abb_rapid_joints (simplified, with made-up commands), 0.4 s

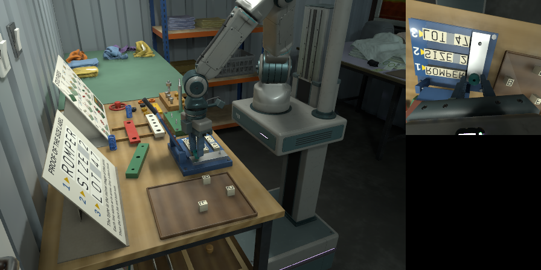R joints -59 35 -45 123 41 38 154, 445 159 62, 0 -1 -100, -20 98 -1, 33. Torso joints 479. Base. Camera 760 982 569, -34 -82 -46, -92 39 -1
MoveAbsJ [-59.3,35.5,-44.7,122.6,40.9,38.1,154.5], v10, fine, tool0;
g_MoveTo 32.5;
Set_torso [479.2];
Set_base [0.0,0.0,0.0];

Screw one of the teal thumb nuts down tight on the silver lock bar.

MoveAbsJ [-50.7,32.1,-33.9,122.1,31.2,34.7,119.8], v150, fine, tool0;
Set_base [0.0,-0.1,0.0];
